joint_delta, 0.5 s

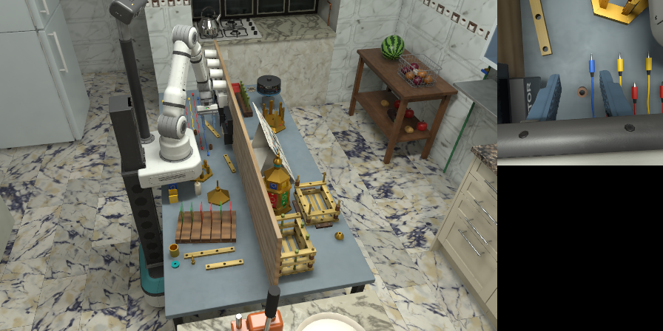R joints -57 28 131 -18 45 -16, 266 230 173, -2 -43 -90, -100 3 1, 42. Torso joints 600. Base. Camera 12 -1532 1369, 20 74 -64, 97 -26 0

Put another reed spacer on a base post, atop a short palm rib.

R455658450391411540500 B500500500
